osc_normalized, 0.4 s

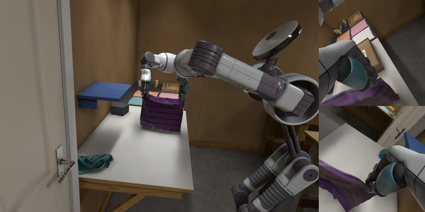R 798 -234 1097, 0 0 -100, 5 100 0, 0, tips 21 46 155, 31 63 155, 5 58 153. L 549 -233 1092, 0 0 -100, 0 100 0, 0, tips 21 -47 154, 30 -64 155, 6 -59 154. Base. Camera 635 1225 1509, 4 -95 -32, -100 -7 7

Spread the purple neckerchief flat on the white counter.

[-0.018, -0.221, 0.155, 0.002, 0.010, 0.039, 1.00, 0.000, 0.000, 0.000, 0.000, 0.000, 0.000, 0.000, 0.000, 0.000, -0.020, -0.239, 0.151, 0.000, 0.000, 0.000, 1.00, 0.000, 0.000, 0.000, 0.000, 0.000, 0.000, 0.000, 0.000, 0.000, 0.000, 0.000, 0.000]
